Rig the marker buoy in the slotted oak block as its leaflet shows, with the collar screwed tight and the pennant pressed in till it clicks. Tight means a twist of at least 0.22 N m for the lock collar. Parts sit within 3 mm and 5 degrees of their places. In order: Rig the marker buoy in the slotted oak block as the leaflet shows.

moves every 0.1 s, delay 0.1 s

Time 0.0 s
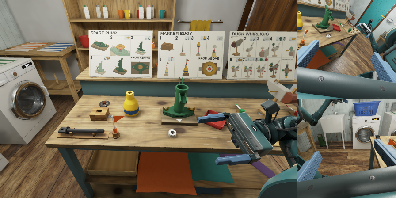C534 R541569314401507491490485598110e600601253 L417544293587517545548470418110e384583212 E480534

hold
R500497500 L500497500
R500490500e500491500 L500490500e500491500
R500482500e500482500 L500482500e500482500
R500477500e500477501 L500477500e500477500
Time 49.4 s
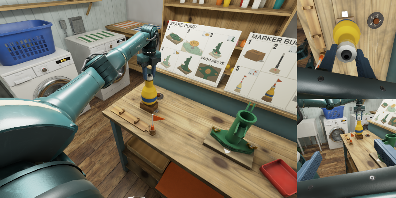C539 R593567247437507577576485564110e576599164 L502591410502600499591498541039e465547346 E536540

L500501500500553500500
L500501500500553500500
L500501501500553500500
L500501501500554500500
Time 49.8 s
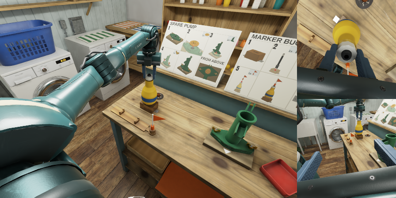C539 R593567247437507577576485564110e576599164 L502591410502600499593498464039e465546346 E536540

L500501500501553500500
L500501500501553500500
L500501501500553500500
L500501501500553500500
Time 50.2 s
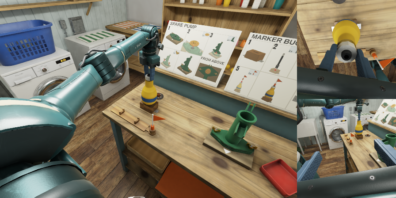C539 R593567247437507577576485564110e576599164 L502591410502600499541498409039e464545346 E536540

L500501500501554500500
L500501500500553500500
L500501501500553500500
L500501501500553500500
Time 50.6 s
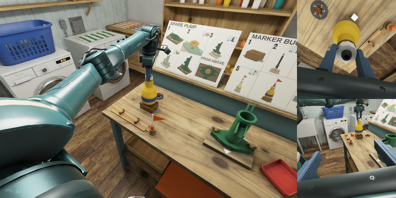C539 R593567247437507577576485564110e576599164 L502591410501600499465499406039e464544346 E536540

L500501500500554499500
L500501500500554499500e499503500
L500501501500553500500
L500501500500553500500
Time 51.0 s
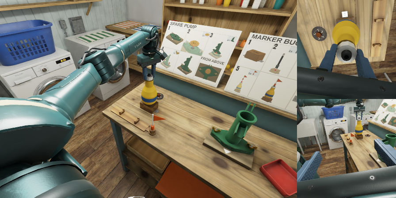C539 R593567247437507577576485564110e576599164 L502591410501600499409501459039e464544346 E536540

L500501500500553500500
L500501500500553500500
L500500501500541500500
L500500501500521500500
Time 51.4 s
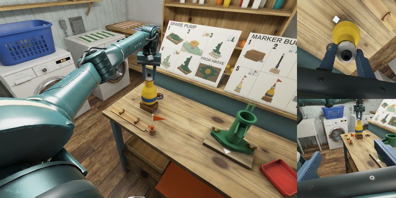C539 R593567247437507577576485564110e576599164 L502591410501600500405501530039e463544346 E536540

hold
L500500500
hold
hold
L500500500500500500511
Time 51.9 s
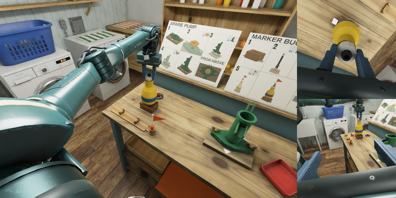C539 R593567247437507577576485564110e576599164 L502591410501600499406501534039e463543346 E536540

hold
hold
hold
L500500500500488500500
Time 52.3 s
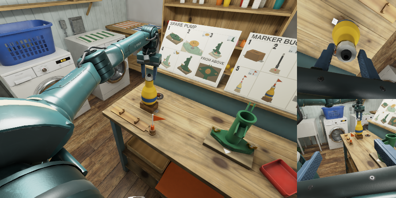C539 R593567247437507577576485564110e576599164 L502591410501600499406501534050e463543346 E536540

L500500500500467500500
L500500500500453500500
L500500500500448500500
L500501500500447500500
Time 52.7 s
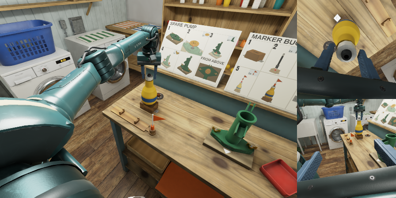C539 R593567247437507577576485564110e576599164 L502591410501600499401501485050e463544346 E536540

L500501500500447500500
L500500500500447500500
L500500500500447500500
L500500500500447500500
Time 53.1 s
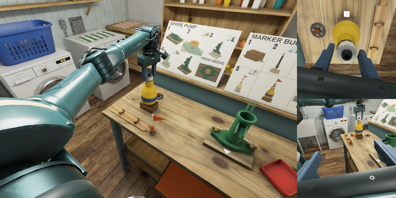C539 R593567247437507577576485564110e576599164 L502591410502600499441500419050e464544346 E536540

L500500500500447500500
L500500500500447500500
L500500500500447500500e500505498
L500500500500447500500
